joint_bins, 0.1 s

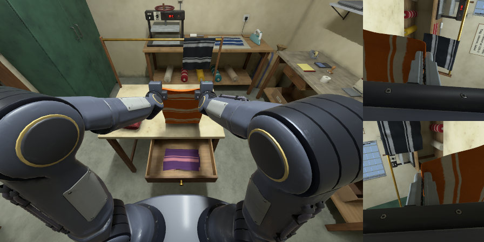R joints -69 33 -57 113 40 -16 -116, 586 -100 1198, 93 0 -37, -37 0 -93, 2. L joints -57 27 -42 113 51 -22 -134, 587 105 1197, 93 0 -37, 37 0 93, 2. Torso joints 590. Base. Head 0 50. Camera 50 0 1600, 64 0 -77, 0 -100 0

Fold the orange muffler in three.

119 129 118 130 132 134 125 0 120 125 121 130 140 130 117 1 128 128 128 128 128 128
